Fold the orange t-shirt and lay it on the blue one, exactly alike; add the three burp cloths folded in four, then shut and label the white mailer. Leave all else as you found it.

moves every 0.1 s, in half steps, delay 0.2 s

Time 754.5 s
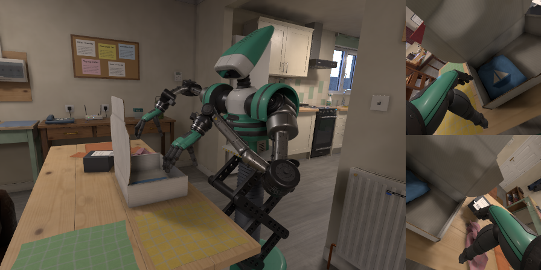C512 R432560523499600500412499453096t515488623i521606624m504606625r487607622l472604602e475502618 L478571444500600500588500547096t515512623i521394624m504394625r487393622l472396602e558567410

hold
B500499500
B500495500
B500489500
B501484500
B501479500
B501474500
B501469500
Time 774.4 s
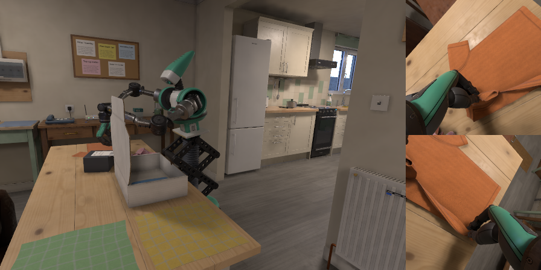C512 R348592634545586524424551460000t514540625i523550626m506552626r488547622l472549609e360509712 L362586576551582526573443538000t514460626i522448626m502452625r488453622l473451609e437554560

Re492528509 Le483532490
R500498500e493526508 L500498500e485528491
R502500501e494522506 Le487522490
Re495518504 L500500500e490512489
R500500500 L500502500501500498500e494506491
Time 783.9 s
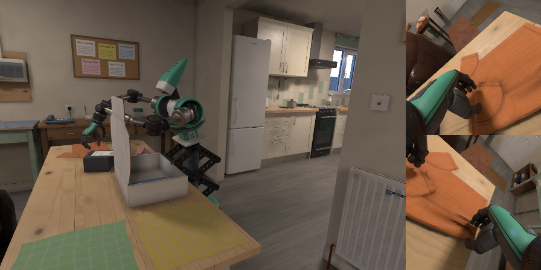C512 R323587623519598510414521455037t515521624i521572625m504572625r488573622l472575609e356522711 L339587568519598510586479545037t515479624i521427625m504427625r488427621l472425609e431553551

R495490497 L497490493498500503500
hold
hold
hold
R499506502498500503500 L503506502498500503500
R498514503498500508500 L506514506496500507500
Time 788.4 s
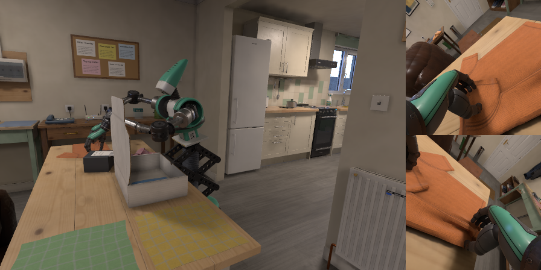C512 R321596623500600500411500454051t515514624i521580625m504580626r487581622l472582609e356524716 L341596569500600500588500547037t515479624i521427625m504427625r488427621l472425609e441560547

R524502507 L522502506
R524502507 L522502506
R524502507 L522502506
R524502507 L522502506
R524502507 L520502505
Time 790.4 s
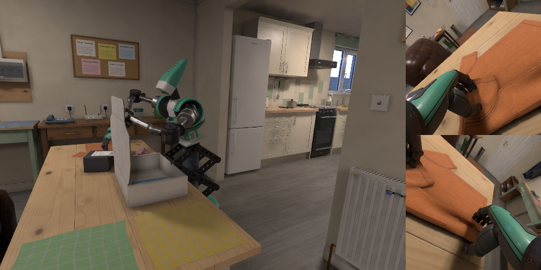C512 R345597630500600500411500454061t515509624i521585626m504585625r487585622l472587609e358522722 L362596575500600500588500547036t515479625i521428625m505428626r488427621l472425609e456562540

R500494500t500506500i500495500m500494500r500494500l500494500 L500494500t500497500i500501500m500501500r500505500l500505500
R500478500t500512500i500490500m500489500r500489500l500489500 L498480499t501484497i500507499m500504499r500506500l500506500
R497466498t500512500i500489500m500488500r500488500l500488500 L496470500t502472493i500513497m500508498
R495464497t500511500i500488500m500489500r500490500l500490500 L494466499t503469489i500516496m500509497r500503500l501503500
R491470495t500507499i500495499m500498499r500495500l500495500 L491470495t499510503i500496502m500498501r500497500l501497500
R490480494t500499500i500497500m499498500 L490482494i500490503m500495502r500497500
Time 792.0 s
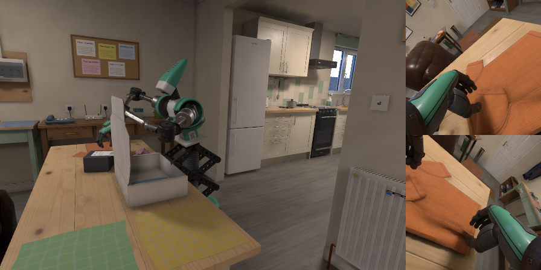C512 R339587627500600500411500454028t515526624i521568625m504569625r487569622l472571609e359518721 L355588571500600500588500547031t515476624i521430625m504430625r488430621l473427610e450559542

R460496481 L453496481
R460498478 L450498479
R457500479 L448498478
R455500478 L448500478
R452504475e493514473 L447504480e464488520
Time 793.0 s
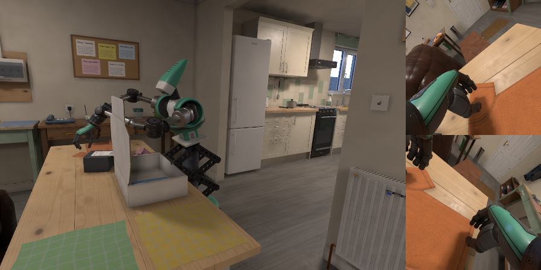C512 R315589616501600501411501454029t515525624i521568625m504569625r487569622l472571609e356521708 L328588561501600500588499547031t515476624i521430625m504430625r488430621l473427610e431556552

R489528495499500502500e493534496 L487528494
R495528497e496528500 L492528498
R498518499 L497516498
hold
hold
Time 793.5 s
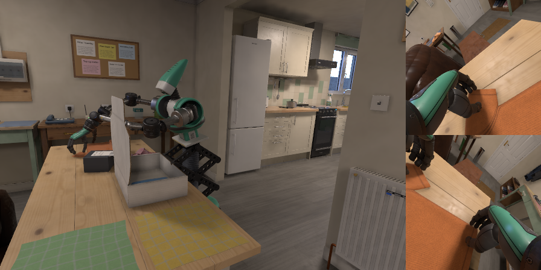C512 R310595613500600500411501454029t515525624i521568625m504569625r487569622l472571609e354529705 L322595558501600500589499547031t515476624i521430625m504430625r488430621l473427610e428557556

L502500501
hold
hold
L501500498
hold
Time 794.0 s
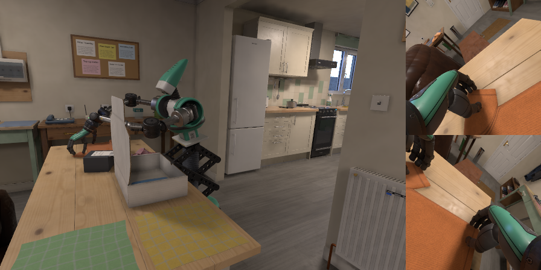C512 R310596613500600500411500454029t515525624i521568625m504569625r487569622l472571609e354529705 L322596558500600500588500547031t515476624i521430625m504430625r488430621l473427610e428557556

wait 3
R500502500 L500502500
R498504499 L498506499
R498506499 L498506499
R498506499 L498506499
R500506500 L497506501
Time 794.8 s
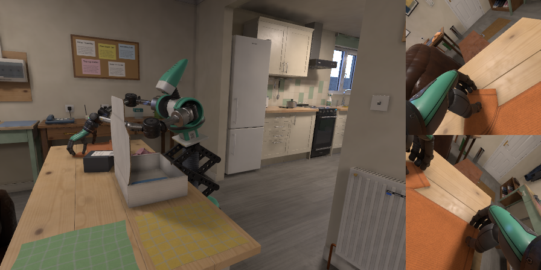C512 R310596613500600500411500454029t515525624i521568625m504569625r487569622l472571609e354530705 L322596558500600500588500547031t515476624i521430625m504430625r488430621l473427610e428558556

R500506500 L500506500
R500508500 L500508500
hold
R500508500
Rt501499501
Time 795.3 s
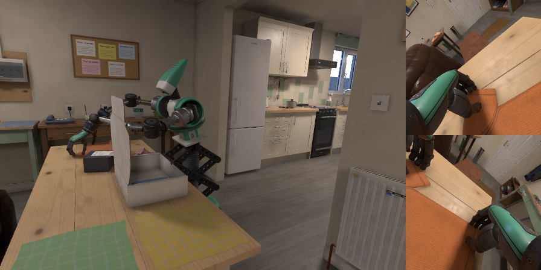C512 R310597613500600500411500454029t515525624i521568625m504569625r487569622l472571609e354530705 L321597558500600500588500547031t515477624i521430625m504431625r488430621l473427610e427558557

Lm500499501
hold
R500508500500498500500 Li501500500
Lm500498501
Rt501498500
Lt501499501
Re498514503
Rt501504500i500496500m500495500r500495500l500495500 L500508500t501495500i499505500m500504500r500505500l500504500
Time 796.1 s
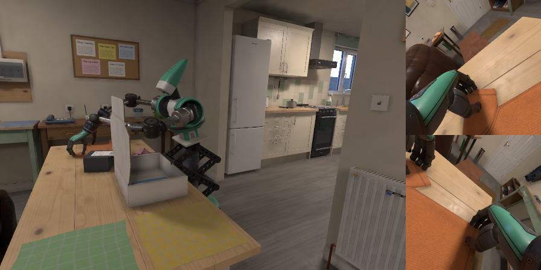C512 R310597613500600500412500453028t515525624i521568625m504569625r487569622l472571609e354530705 L321597558500600500588500547031t515477624i522430625m504431625r488430621l473427610e427558557

R502508501 L502510501t500493500m500505500
R503508502t500504500i500496500m500495500r500495500l500495500 L503508502i500505500r500505500
R503508502t500504500i500496500m500495500r500495500l500495500 L503508502t501494500i500506500m500505500r500505500l500505500
R503508502t500504500i500496500m500495500r500495500l500495500 L503508499t501493499i500505500m500505500r500505500l500505500
R503508502i500496500m500495500r500495500l501494500 L504510500t501493499i500506500m500505500r500505500l500505500
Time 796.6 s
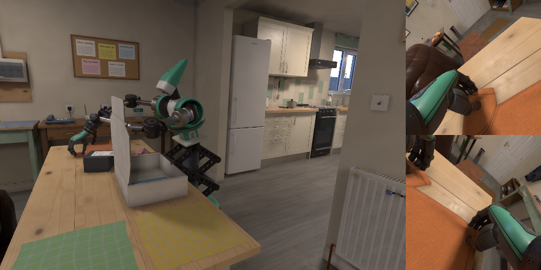C512 R310597613500600500412500453022t515528624i521565625m504564625r487565622l472567609e354532706 L322597558500600500589500547023t514473625i521435626m504435625r488434621l473431610e428558556

R503510502t501504500i500496500m500495500r500495500l501494500 L504508500t501493499i500506499m500505500r500505500l500506500
R504508505t501504500i500496500m500495500r500495500l500495500 L504508500i500506500m500504500r500505500l500506500
R504508505t501504500i500496500m500495500r500495500l500495500 L502508501t500496500i500505500m500504500r500505500l500506500
R503510502t500504500i500495500m500495500r500494500l500495500 L503508502t500496500i500504500m500504500r500505500l500506500
Rt500503500i500495500m500495500r500494500l500494500 Lt500496500i500506499m500504500r500505500l500506500
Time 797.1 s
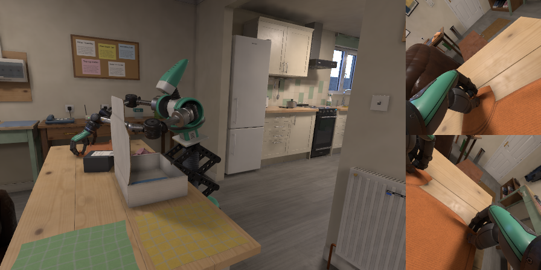C512 R312597614500600500412500453008t515534624i521558625m504556625r487556622l472558609e354531706 L323597559500600500589500547007t515465624i521444626m504443625r488443622l473440610e429559556

R501508503t501504500i500495500m500494500r500494500l500494500 Lt501495500i500506499m500504500r500505500l500506500
Rt501504500i500495500m500494500r500495500l500495500 Lt500495500m500504500r500505500l500506499
Rt501505500i500494499 Lt500499500i500506499m500505501r500505500l500505499
R500510500t500506500i500494499m500496499 L501510498m500505500
Rt501508498m501496498 Lm500506500
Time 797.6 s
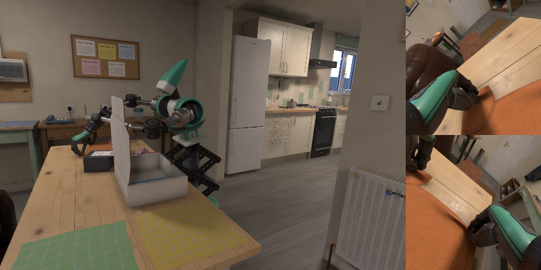C512 R312597614500600500412499453000t515536625i521553626m504550626r487548622l472550610e354531707 L324597559500600500588500547000t515463625i521447626m504448625r487450622l472449609e429559555

Rt503523491i498487495m501492496 Lt502482495i499508497m500503498
Rt505536482i497479490m502488493 Lt504468487i498515493m501505496
Rt506540479i497477489m501487493 Lt506457478i497521490m501508494
Li496522489m501510494
Rt505539479 L498510499
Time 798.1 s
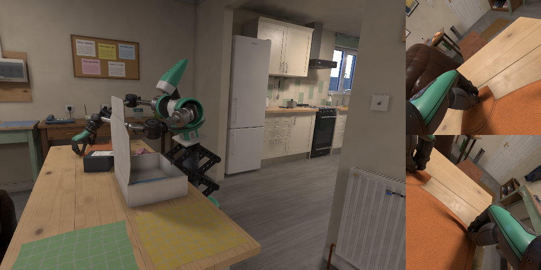C512 R312597614500600500412500453000t515538625i521551626m502548626r487547622l472549609e354531707 L324597559500600500588500547000t515461625i524449626m504450625r487453622l472451609e429559555

Rm501488493 Lt506460478i496523489
hold
hold
Rt504539479
hold
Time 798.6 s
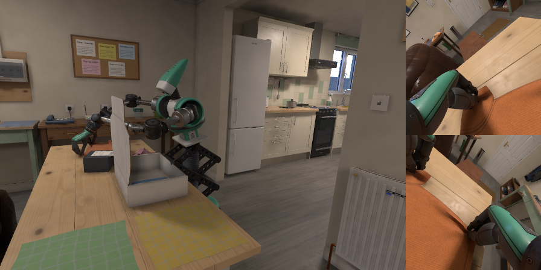C512 R312597614500600500412499453000t516539625i522552626m503547626r487547622l472549609e354531707 L324597559500600500589500547000t514460625i522448626m502451625r487453622l472451609e429559555

hold
R497508501 L499504497
R497504501499500502500 L501496498499500502500
R499500502i496476488e502486501 L503488499498500503500
R499496502498502503500e503480499 L504480500497500505500
R500494500497502505500e503482499 L506474501497500505500
R502490501497500505500e501494503 L508472502497502505500
R503490502499500506500e500500507 L511472505497502505500
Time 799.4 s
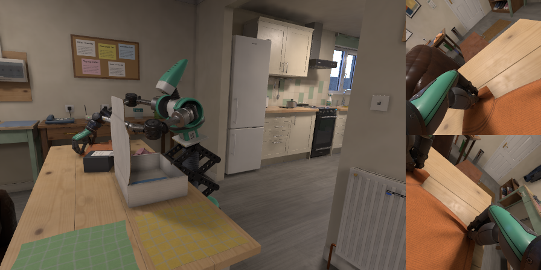C512 R312597614498600499411498454000t516539625i522552626m503547625r487547622l472549609e354529707 L324595559498600499588503547000t514460625i522448626m502451625r487453622l472451609e430559554

R503492502496500507500e501496510 L513472506496500507500
R503492502495500509500 L514472508495500509500
R505492503495500509500 L518472509495500509500
R505494503495500509500 L522474511495500509500
R505496503497500510500 L523478512495500509500
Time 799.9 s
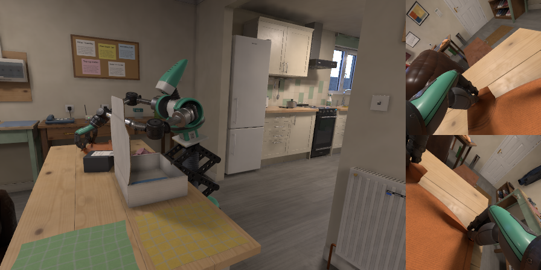C512 R312594614492600495412491454000t516539625i522552626m503547625r487547622l472549609e355527709 L327587560491599495588510546000t514459625i522448626m502451625r487453622l472451609e434558550

R507496504495500511500 L522482513497500510500
R507494504493500512500 L523486512495500511500
R509496505493500512500 L524488510494500510500
R509496505495500511500 L525488513494500510500
R509496505495500511500e502492504 L525490513494500510500
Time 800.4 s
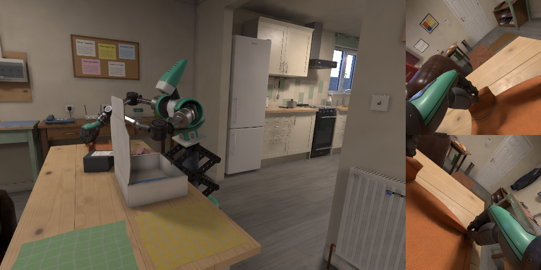C512 R314593615482598490413480455000t516539625i522552626m503547625r487547622l472549609e355527713 L333581563481598490587521545000t514459625i522448626m502451625r487453622l472451609e440559546

R509496505495500509500e503486502 L523494512495500509500
R507496504495500509500e502492504 L523496512496500507500
R507500504496500507500 L522498511496500507500
R505500503497500505500 L514496508497500505500
hold
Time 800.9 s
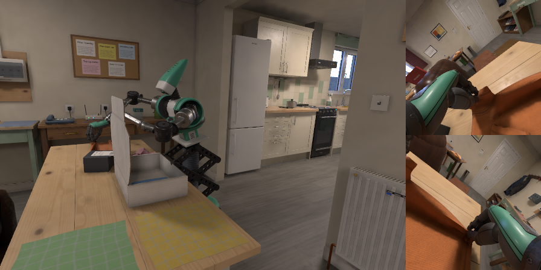C512 R316591616472595486416469456000t516539625i522552626m503547625r487547622l472549609e355525715 L339579566473595485584531544000t514459625i522448626m502451625r487453622l472451609e446560543

L502500501
hold
hold
R503498502499500502500 L506500501501500503500
R505498503497500505500 L513500506499500506500
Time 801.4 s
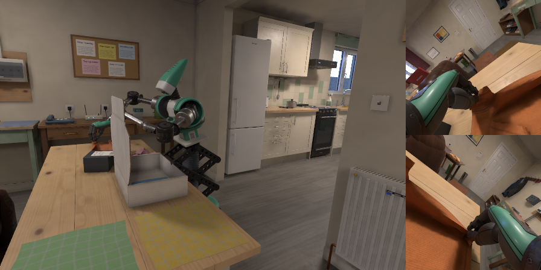C512 R316591616470594484416466457000t516539625i522552626m503547625r487547622l472549609e355526715 L341578567470594484583534544000t514459625i522448626m502450625r487453622l472451609e448560543

R507500504496500507500 L520500510496500507500
R510502503496500507500 L522502511495500509500
R509502505497500510500 L523504512495500509500e524502491
R509500505495500511500 L525506513495502509500e524502491
R509500505494500510500 L527506514495502511500e526506492
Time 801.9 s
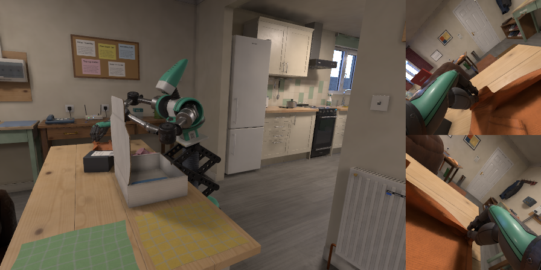C512 R317591617465592482418461458000t516540625i522552626m503547625r487547622l472549609e355527716 L345579569465592481581540543000t514459625i522448626m502450625r487453622l472451609e452561542

R511502505494500510500e500500500 L528508515495500511500
R510500506494500513500e501492498 L528508515495500511500
R511500505494500513500e500494500 L528510515494500510500
R509504505494500510500e499502497 L528516515494500510500
R509504505494500510500 L527518514493500512500
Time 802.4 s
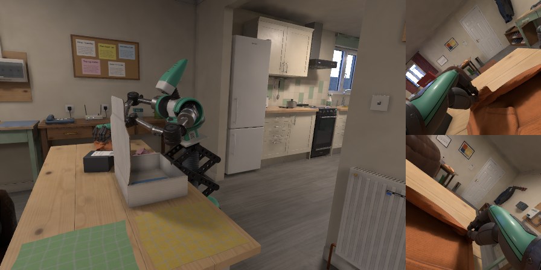C512 R320591618455586477423450460000t516540625i522552626m503547625r487547622l472549609e355527717 L352580572455587478577550540000t514459625i522448626m502450625r487453622l472451609e459563540

R509504505495500511500 L524522515494500510500
R509506505495500511500 L522522513494500510500
R509506505493500512500 L522522511495500511500
R509506505493500512500 L520522510495500511500
R507506504493500512500 L516522508494500510500
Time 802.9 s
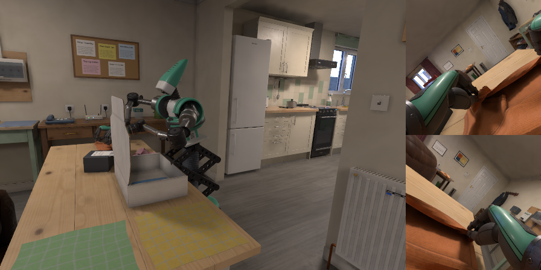C512 R322592619447580473429440463000t516540625i522552626m503547625r487547622l472549609e355529717 L358586576446580472571560537000t514459625i522448626m502450625r487453622l472451609e465567540

R508508502493500512500 L515522507495500509500
R509508505494500513500 L512520507495500509500
R507508504495500511500 L510518506495500509500
R505506503496500507500 L507512504
L503506502499500502500
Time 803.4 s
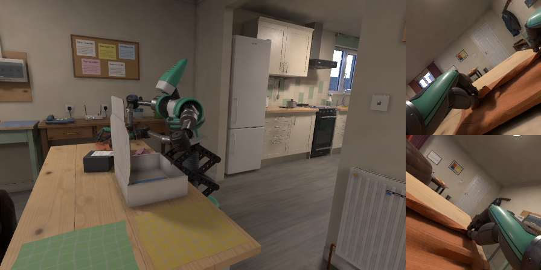C512 R324594620438571468437430467000t516540625i522552626m503547625r487547622l472549609e354534716 L362591578439573469565568534000t514459625i522448626m502450625r487453622l472451609e469571541

hold
L500500500
hold
R500498500t504532483i497480491m502493495r500503500l500503500 Lt506467483i497520491m503507496r500497500l499497501
R498496499t501512494i499497498m501507499r500508500l498511501 L498498499t503488494i498504497m502496499r500492500l498489502
R498494499t499490499i499513499m500517500r499517500l499523501 L498496499t502511499i499486499m501483501r499481502l499479501
R498494499t499482500i499517499m501519500r500518500l500518500 L498494499t502519500i499483500m501481501r500480500l500481500
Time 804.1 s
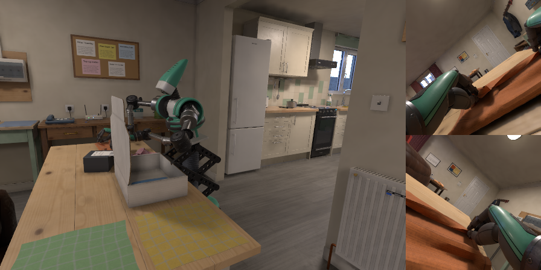C512 R324595620436570467438428468000t516540625i522552626m503547625r487547622l472549609e354535715 L363592578438572468564570533000t514459625i522448626m502450625r487453622l472451609e470572541

R499496497t499478501i499519498m501516499 L497496498t502523501i500481499m501482500l501489499
R499496497t500487501i500511500m501511500r501510500l502506499 L497496498t500514501i500489500m501492500r501492499l501493499
R500496500t500496500i500503500 L499496502t500504500i500497499m500498499l501496499
R502496501t500498501m500502501 L502494504i500501500r500498500
R503496502 L503494502
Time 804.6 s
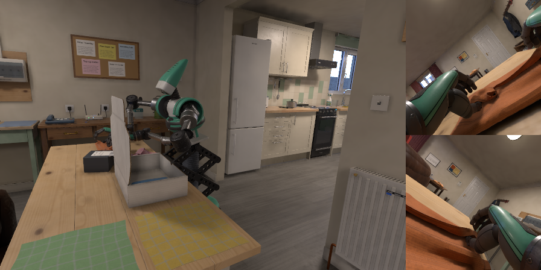C512 R323593619436570467438428468032t515524624i521572625m504569624r487568622l472570610e354534715 L362592577438572468564570533035t515478624i521428625m504428626r487431622l471430610e469572541

R505494503t500498501 L504494500
R505494503 L504494500
R503494502t500500499 L505494503
Rt500501500
hold
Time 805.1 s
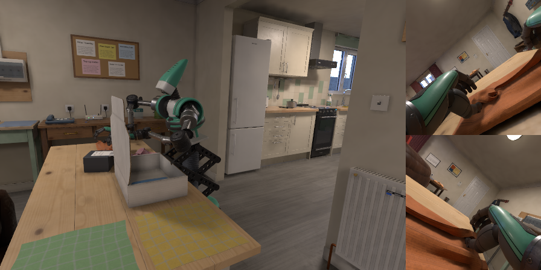C512 R324592620436570467438428468035t515522625i521571625m504571625r488571622l473573610e354534716 L363590578438572468564570533034t515478624i521429625m504429625r488429622l472427609e470571541

hold
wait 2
R500498500503500495500 L500498500503500495500
R500498500507500488500 L498498499507500488500e491488495
R500498500508500484500 L498498499508500486500
R500498500508500484500 L500498500508500484500
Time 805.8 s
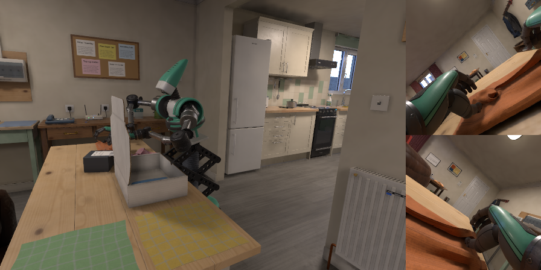C512 R324592620437571468437430467034t515522625i521571625m504571625r488571622l473573610e355533717 L363590578439573469565568534034t515478624i521429625m504429625r488429622l472427609e470571541

R500496500510500483500 L499498502509500482500
R500498500511500481500 L499498502509500482500
R499498502510500480500 L498498499509500482500
R499498502511500478500 L498498499511500481500
R497498501511500478500 L498498499512498479500
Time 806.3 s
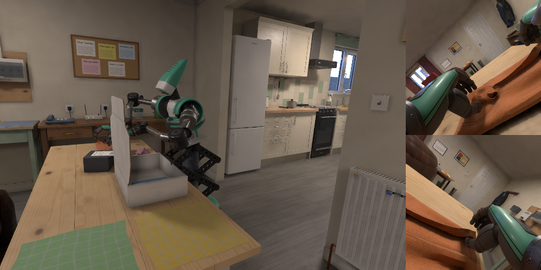C512 R325592620450583474427444462034t515522625i521571625m504571625r488571622l473573610e355529718 L363590579452584475574555538034t515478624i521429625m504429625r488429622l472426609e466568540

R497498501512500477500 L497498498512498477500
R499498502515500476500 L496500500512500477500e478484498
R502498501515500476500 L497500501512500477500
R502498501513500475500 L498500499512500477500
R502498501513500475500 L498500499513500475500
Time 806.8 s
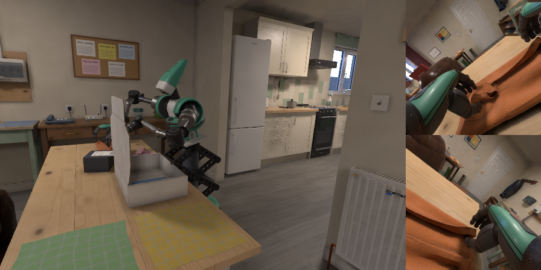C512 R325592621469594484417465457034t515522625i521571625m504571625r488571622l473573610e357524719 L363590579470594484583534544034t515478624i521429625m504429625r488429622l472426609e462565540

R503500502514500473500 L499498502513500475500
R504500505514500473500 L502500504513500475500
R509502508514500473500 L507500504516500474500
R514502508516500474500 L510502506516500474500
R515500509516500474500 L512502507514500473500
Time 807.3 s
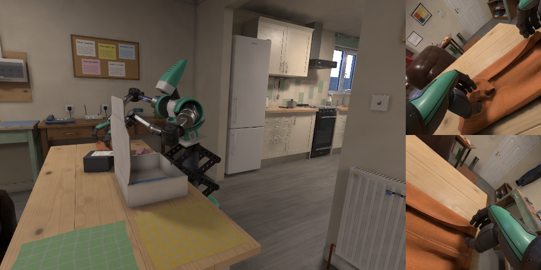C512 R326593622493600496412492454034t515522625i521571625m504571625r488571622l473573610e357519717 L364591579493600496588508546034t515478624i521429625m504429625r488429622l472426609e455563541

R515500509513500475500 L514502508513500475500
R517502510511500478500 L516500512511500478500
R519502511509500485500 L521500515508500484500
R519500511506500490500 L526502516506500490500e501494498
R517500510504500493500 L527502517504500493500
